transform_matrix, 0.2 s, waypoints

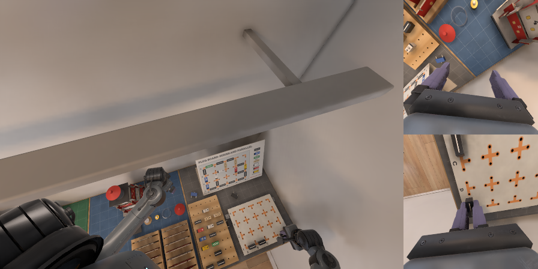R 387 -382 72, 0 1 -100, 64 77 0, 15. L 241 280 188, 0 0 -100, 0 100 0, 94. Base. Camera 216 35 1020, 42 26 -87, 54 -84 0
right matrix: -0.766 0.643 -0.001 0.387 0.643 0.766 0.007 -0.382 0.005 0.005 -1.000 0.072; gripper: 0.015
left matrix: -1.000 -0.001 -0.001 0.241 -0.001 1.000 -0.003 0.280 0.001 -0.003 -1.000 0.188; gripper: 0.094
base: 0.000 0.000 0.000

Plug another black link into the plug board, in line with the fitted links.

right matrix: -0.770 0.638 -0.002 0.386 0.638 0.770 0.002 -0.382 0.003 0.000 -1.000 0.057; gripper: 0.000
left matrix: -1.000 0.001 0.000 0.240 0.001 1.000 0.000 0.280 0.000 0.000 -1.000 0.188
